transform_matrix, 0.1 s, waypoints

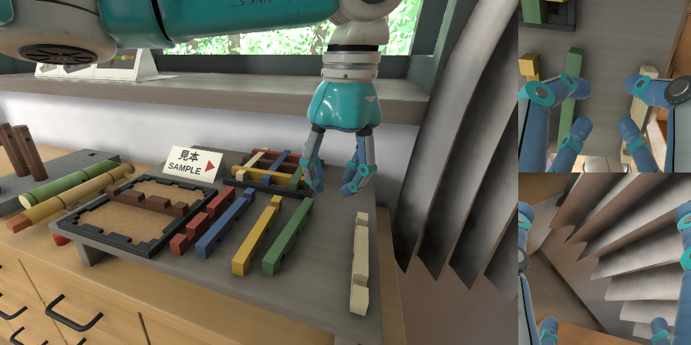R 456 -246 180, 78 18 -59, 20 -98 -4, 126, tips 0 -73 123, 72 0 123, 0 72 123, -72 0 123. L 480 17 161, -1 0 -100, 73 -69 -1, 40, tips 0 30 123, 24 0 123, 0 -24 123, -24 0 123. Base. Camera 167 26 316, 86 26 -44, 29 -96 0
right matrix: 0.588 0.196 0.785 0.456 0.086 -0.980 0.180 -0.246 0.804 -0.039 -0.593 0.180; gripper: 0.126; thumb: 0.000 -0.073 0.123; index: 0.072 0.000 0.123; middle: 0.000 0.072 0.123; ring: -0.072 0.000 0.123
left matrix: 0.688 0.726 -0.014 0.480 0.726 -0.688 0.003 0.017 -0.008 -0.012 -1.000 0.161; gripper: 0.040; thumb: 0.000 0.030 0.123; index: 0.024 0.000 0.123; middle: 0.000 -0.024 0.123; ring: -0.024 0.000 0.123
base: 0.000 0.000 0.000

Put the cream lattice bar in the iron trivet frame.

right matrix: 0.585 0.200 0.786 0.456 0.092 -0.979 0.181 -0.246 0.806 -0.034 -0.591 0.179
left matrix: 0.757 0.654 0.003 0.465 0.654 -0.757 -0.002 -0.025 0.001 0.004 -1.000 0.160; gripper: 0.021; thumb: 0.000 0.022 0.121; index: 0.018 0.000 0.121; middle: 0.000 -0.018 0.121; ring: -0.017 0.000 0.120
